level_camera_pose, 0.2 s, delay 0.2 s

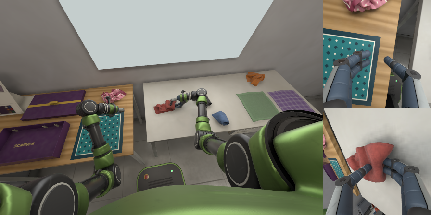R 94 762 516, -60 80 2, 80 60 -2, 24, tips 0 -21 145, 12 20 146, -12 20 147. L -306 657 385, -8 92 38, 98 0 20, 30, tips 0 24 145, 12 -23 146, -12 -23 147. Base. Head -11 57. Camera 1589, 0 84 54, 100 0 0
R524690379440580502580560498024t500500500i500500500m500500500 L423664346492592538598500520030t500500500i500500500m500500500 B500500500 E500500

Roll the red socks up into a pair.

R524691379440580502580560498000t500509500i500492500m500492500
